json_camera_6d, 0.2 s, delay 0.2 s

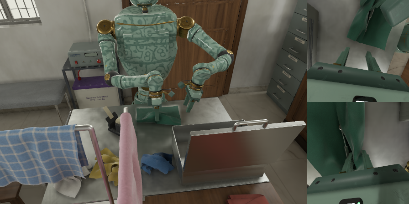R 19 84 1134, 6 94 33, 8 32 -94, 26. L 177 25 1107, -24 80 55, -10 -59 80, 50. Base. Camera 769, -3 -81 -59
{"right": {"position": [0.019, 0.084, 1.134], "rotation": [0.995, -0.082, 0.056, 0.080, 0.324, -0.943], "gripper": 0.026}, "left": {"position": [0.177, 0.025, 1.107], "rotation": [-0.966, -0.138, -0.219, -0.098, -0.588, 0.803], "gripper": 0.050}, "base": [0.000, 0.000, 0.000]}

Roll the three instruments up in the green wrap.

{"right": {"position": [0.019, 0.096, 1.132], "rotation": [0.995, -0.079, 0.059, 0.092, 0.533, -0.841], "gripper": 0.017}, "left": {"position": [0.177, 0.025, 1.108], "rotation": [-0.966, -0.139, -0.220, -0.098, -0.588, 0.803], "gripper": 0.050}, "base": [0.000, 0.000, 0.000]}
